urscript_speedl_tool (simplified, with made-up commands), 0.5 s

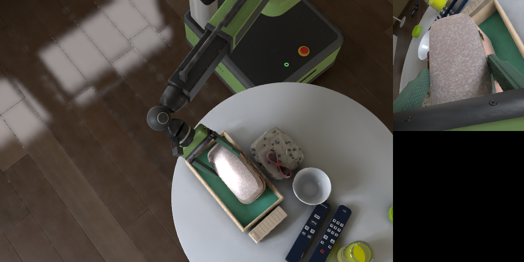R 19 1494 396, 75 52 -40, -66 56 -51, 93. Camera 1616, -4 95 32, 100 5 0

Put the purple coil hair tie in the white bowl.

speedl(in_tool([0.009, 0.000, -0.004, 0.00, 0.05, 0.00]), a=5)
rq_move(1)
